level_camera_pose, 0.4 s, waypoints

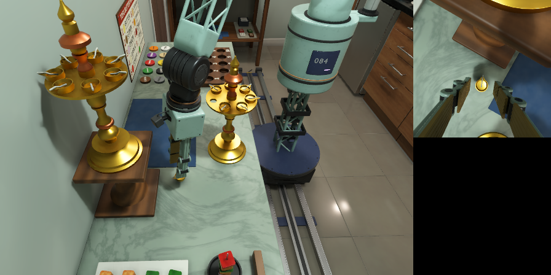R -88 642 529, -12 99 -5, -40 0 92, 56. Camera 726, 1 70 71, 100 -1 0
R478661382488599495460500592056

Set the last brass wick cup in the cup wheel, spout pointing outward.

R477671382488599494457500590056
